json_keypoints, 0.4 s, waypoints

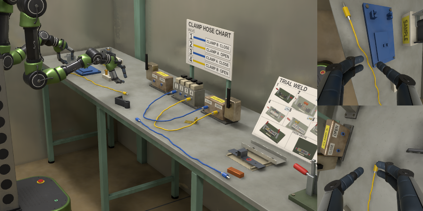R 577 -206 107, 53 -12 -84, -78 -45 -43, 28, tips 0 -23 145, 12 22 146, -12 22 146. L 474 347 106, 48 10 -87, 86 -25 44, 29, tips 0 23 145, 12 -23 146, -12 -22 147. Base. Camera -712 -2699 976, 49 80 -35, 85 -52 0
{"right": {"points": [513.1, -190.9, 207.3, 596.1, -195.0, 117.4, 558.2, -216.7, 96.4], "thumb": [0.0, -23.4, 144.9], "index": [11.5, 22.1, 146.4], "middle": [-11.5, 22.3, 146.1]}, "left": {"points": [416.2, 334.8, 210.0, 494.8, 341.2, 116.3, 452.9, 353.6, 94.7], "thumb": [0.0, 23.4, 145.2], "index": [11.5, -22.6, 146.0], "middle": [-11.5, -22.3, 146.5]}, "base": [0.0, 0.0, 0.000]}

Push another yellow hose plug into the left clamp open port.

{"right": {"points": [513.1, -192.0, 207.1, 596.3, -195.8, 117.3, 558.0, -217.6, 96.1], "thumb": [0.0, -23.4, 144.8], "index": [11.5, 22.2, 146.4], "middle": [-11.5, 23.1, 146.1]}, "left": {"points": [415.9, 333.6, 210.4, 494.6, 340.2, 116.8, 452.5, 352.7, 95.1], "thumb": [0.0, 23.3, 145.3], "index": [11.5, -22.7, 145.9], "middle": [-11.5, -22.4, 146.5]}, "base": [-15.8, 72.1, 0.000]}
